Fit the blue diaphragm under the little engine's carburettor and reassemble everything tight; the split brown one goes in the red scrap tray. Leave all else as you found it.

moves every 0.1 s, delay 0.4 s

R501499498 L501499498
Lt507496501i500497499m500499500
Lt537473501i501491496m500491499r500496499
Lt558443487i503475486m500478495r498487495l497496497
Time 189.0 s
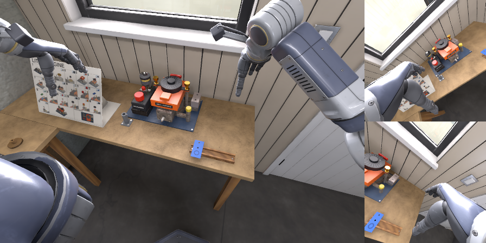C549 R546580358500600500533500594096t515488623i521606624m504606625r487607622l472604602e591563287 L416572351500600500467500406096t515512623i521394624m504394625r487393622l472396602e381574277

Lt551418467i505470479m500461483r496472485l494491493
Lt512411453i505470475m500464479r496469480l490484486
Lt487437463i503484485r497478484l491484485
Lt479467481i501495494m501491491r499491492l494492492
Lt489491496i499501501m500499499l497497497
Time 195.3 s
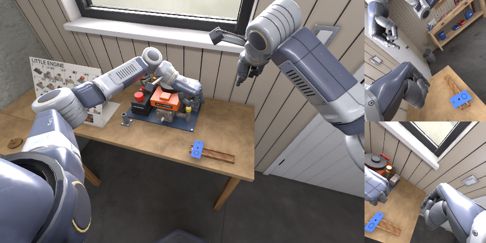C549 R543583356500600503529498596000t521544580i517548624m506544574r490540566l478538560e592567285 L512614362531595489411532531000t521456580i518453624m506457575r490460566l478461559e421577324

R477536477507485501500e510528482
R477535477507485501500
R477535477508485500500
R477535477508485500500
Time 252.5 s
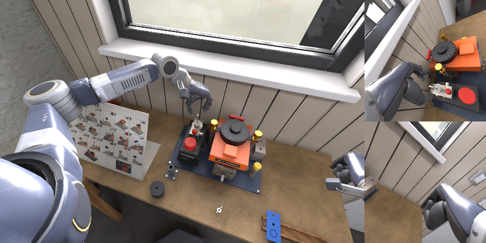C549 R621625305519591536540459582000t521544580i517548625m506544574r490540566l478538560e610587186 L515618365500600500405500470040t515481624i524426625m506425626r490460566l479461559e420572325

hold
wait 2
L499508499
L499517499
L499525499e501511498
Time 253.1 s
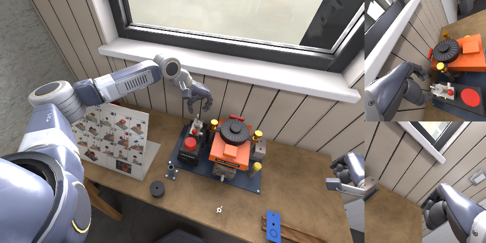C549 R621625306519591536540459582000t521544580i517548625m506544574r490540566l478538560e610587187 L516619366500600500405500469040t515481624i524426625m506425626r490460566l479461559e421572326

L499529499e501513497
L499529499e502515497
L499527499e502514497
L499520499
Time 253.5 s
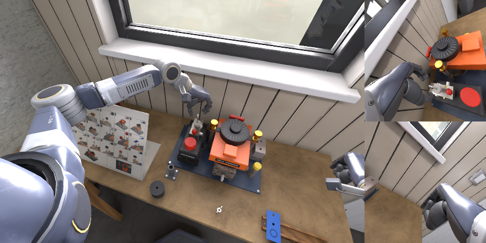C549 R621625306519591536540459582000t521544580i517548625m506544574r490540566l478538560e610587187 L516626366500600500405500469040t515481624i524426625m506425626r490460566l479461559e421576325

L500513499
L500507499
hold
hold
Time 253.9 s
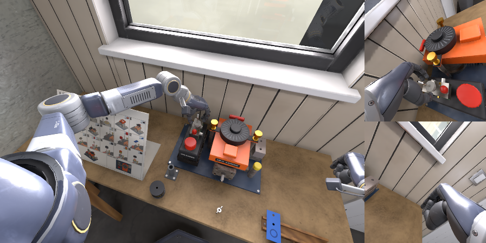C549 R621625305519591536540459582000t521544580i517548625m506544574r490540566l478538560e610587187 L515637366500600500405500469040t515481624i524426625m506425626r490460566l479461559e422581324

Lt500496500i500503500m500505499
Lt500488500i500511500m500513499
Lt500488500i500511500
Lt500498500i499500500m500501500
L499499499t501495498i499499499m500500499r500500499l500499499
